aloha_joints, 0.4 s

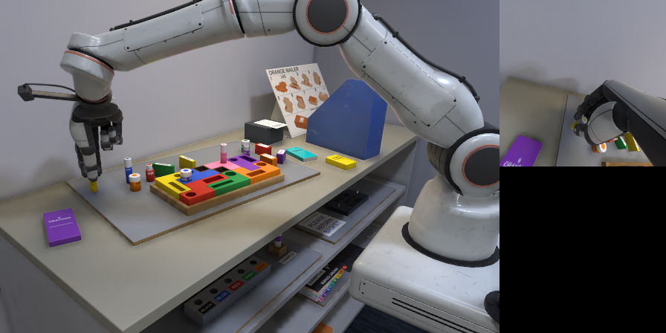R joints -30 45 64 -56 68 58, 774 291 819, -1 0 -100, 86 -51 -1, 6, tips 21 52 176, 34 79 178, 9 80 178, -14 58 81, -31 59 73. Torso joints 359. Base. Camera 13 748 1158, 53 -76 -36, -81 -58 3
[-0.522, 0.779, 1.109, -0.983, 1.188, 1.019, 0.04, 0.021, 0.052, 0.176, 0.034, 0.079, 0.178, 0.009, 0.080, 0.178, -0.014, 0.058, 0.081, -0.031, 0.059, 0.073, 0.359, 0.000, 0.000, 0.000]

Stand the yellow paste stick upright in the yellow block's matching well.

[-0.517, 0.628, 1.239, -1.042, 1.313, 1.088, 0.00, 0.022, 0.064, 0.173, 0.033, 0.074, 0.176, 0.008, 0.074, 0.175, -0.015, 0.062, 0.079, -0.030, 0.059, 0.072, 0.359, 0.000, 0.000, 0.000]
